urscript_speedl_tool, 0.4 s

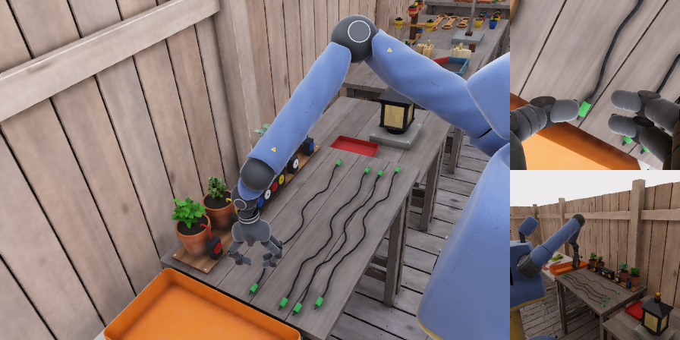R -109 986 893, 1 100 0, 100 -1 -8, 32, tips 0 -28 158, 15 26 160, -15 26 160. Base. Camera 1913, -7 58 81, 99 12 0

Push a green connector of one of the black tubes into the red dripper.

speedl(in_tool([-0.005, -0.007, 0.089, 0.00, 0.00, 0.66]), a=5)
rq_move(201)
set_thumb([0.000, 0.000, 0.000])
set_index([0.000, 0.000, 0.000])
set_middle([0.000, 0.000, 0.000])
set_base([0.000, 0.000, 0.000])
